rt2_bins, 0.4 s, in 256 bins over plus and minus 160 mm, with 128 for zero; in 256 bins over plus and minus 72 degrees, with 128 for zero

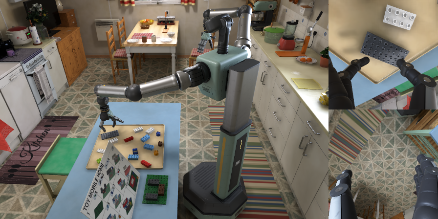R 530 -390 394, 0 0 -100, 0 100 0, 126, tips 0 -75 145, 23 74 147, 0 74 147, -23 74 147. L 517 631 74, 0 -1 -100, -3 100 -1, 55, tips 0 37 145, 23 -103 129, 0 -36 147, -23 -102 130. Base. Camera -769 1164 1112, 64 -52 -56, -65 -76 -3

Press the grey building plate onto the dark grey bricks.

0 127 128 128 128 128 128 0 128 128 128 128 128 128 128 128 128 128 128 128 130 128 121 128 128 125 136 128 128 128 128 128 128 128 128 128 128 128 128 128 128 128
